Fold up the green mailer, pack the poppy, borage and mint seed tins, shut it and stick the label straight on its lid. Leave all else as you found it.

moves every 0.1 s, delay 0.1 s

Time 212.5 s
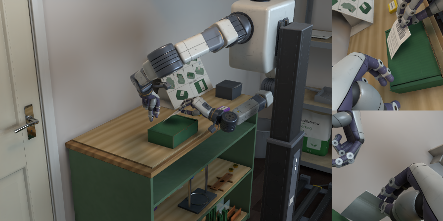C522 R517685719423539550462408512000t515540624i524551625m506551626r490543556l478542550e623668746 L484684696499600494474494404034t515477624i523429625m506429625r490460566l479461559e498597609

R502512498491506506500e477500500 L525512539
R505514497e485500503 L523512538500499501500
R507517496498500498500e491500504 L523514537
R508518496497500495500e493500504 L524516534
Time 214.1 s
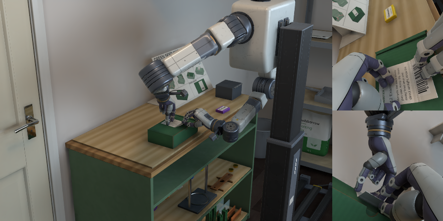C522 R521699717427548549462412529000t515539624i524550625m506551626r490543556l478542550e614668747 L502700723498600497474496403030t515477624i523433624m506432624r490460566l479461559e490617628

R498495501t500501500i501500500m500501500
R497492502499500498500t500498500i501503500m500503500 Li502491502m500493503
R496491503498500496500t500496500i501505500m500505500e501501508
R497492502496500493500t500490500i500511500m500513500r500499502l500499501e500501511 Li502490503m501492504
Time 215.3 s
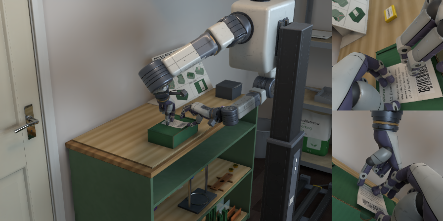C522 R524696715443572538441431541033t515520623i524567626m506567626r490541564l479539559e618669752 L502700723498600497474496403033t515478624i524430626m506429625r490460566l479461559e490616628

R509497494t500506501r500499501
Rt500506501r500499501
hold
L500511499
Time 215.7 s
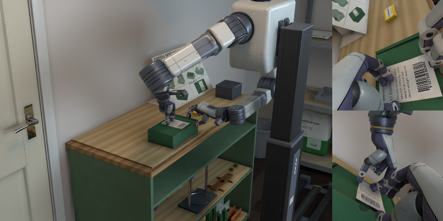C522 R528695712443573539441431542028t515525624i524567626m506567626r490540566l479539560e620669750 L502700723498600497474496403033t515478624i524429625m506429625r490460566l479461559e490616628

hold
hold
R498501502 Li502487501
R497501503
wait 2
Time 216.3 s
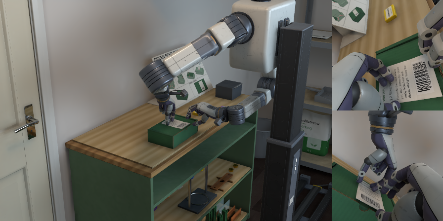C522 R528695713443573539441431542027t515526625i524567626m506567626r490540566l479539560e620669750 L502700723498600497474496403034t515478624i524428625m506429625r490460566l479461559e490616628

Li501488501m501490503
hold
Rt500499500i500502500m500502500
R508495509t500487500i500514500m500514500 L500504499
R521488520t500480500i500520500m500520500 L500496499i501489502
R531484530e528501533 L510494494
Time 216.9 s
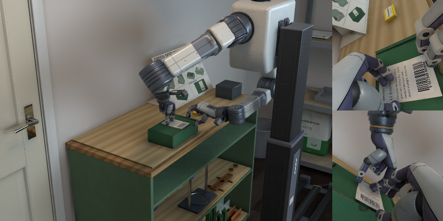C522 R530694715443573539441431542040t515520625i524575626m506575626r490540566l479539560e624669754 L501700722498600496474496403039t515478624i524421626m506427626r490460566l479461559e490616628

R532484534i500509499m500509499e528498537 L523497487i500505500
R531486537e528496539 L524504484i499510499m500505499
R529489536e528493538 L514509490i499510499m499508498
R527490538t500499500e527490539 L504512496i499506499m499508498
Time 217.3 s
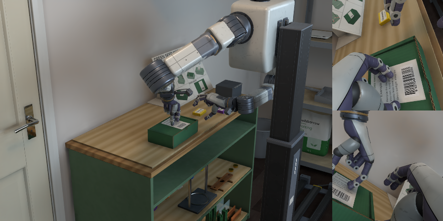C522 R542688729443573538440432542067t515506625i524588625m506588625r490540566l479539560e635668770 L509699718498600495474494404039t515478624i524425626m507422627r490460566l479461559e492616624

R525490539e526488538 L500513498m500506498
R519493530 L499512497
Lm500503500
L498504494
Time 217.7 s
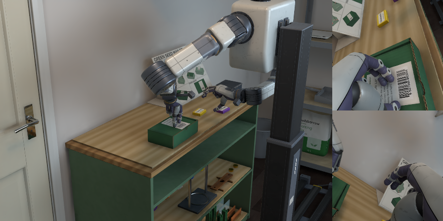C522 R551684741443573538441432542068t515505625i524588625m506588625r490540566l479539560e642664780 L510700719498600497474496403033t515478624i524430625m506429624r490460566l479461559e492617624

R497500498 L499496493m500501501
L508493489i501499501m500500501
L521494485m500499500
L524502486
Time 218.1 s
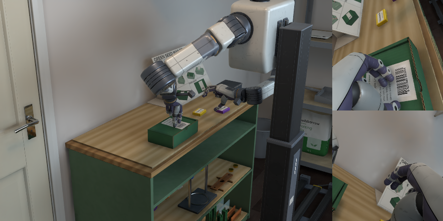C522 R551684742443573538440432542068t515505625i524588625m506588625r490540566l479539560e643664780 L510699716498600495474495403033t515478624i524428626m506430625r490460566l479461559e493615622

L515508491i500501499m500499500
L504511497
L500510499500500499500
L498508499
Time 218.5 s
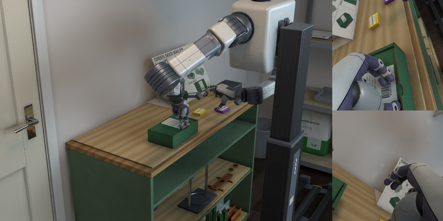C522 R551684742443573539441431542068t515505625i524588625m506588625r490540566l479539560e643664780 L517701713498600495474495404033t515478624i524429625m506430625r490460566l479461559e495616620

Li500498501m500497501
L498507498m500496502
Li500497502m500495502
Li500496502
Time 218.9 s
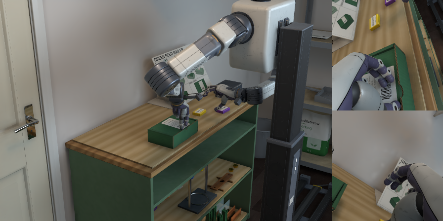C522 R551684742443573539441431542068t515505625i524588625m506588625r490540566l479539560e643664780 L517701713499600496474496403031t515478624i524431625m506431624r490460566l479461559e495616620

Lm501494503
hold
R500501500 Li500494501m501494502
hold
L498508498i500494501m501493502
R499500500 Li500494502
Li500493502m501493503
hold
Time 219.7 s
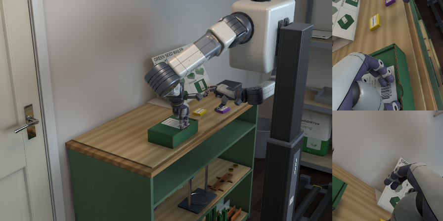C522 R552684741443573539441431542068t515505625i524588625m506588625r490540566l479539560e643664780 L517701713499600496474496403032t515478624i523431625m507429625r490460566l479461559e495616619

L498505498t500508500i500484500m500485502
L498494499t500517500i500474499m500475501
L496481499i500471498m500471500
L489465497i500487499m500481499
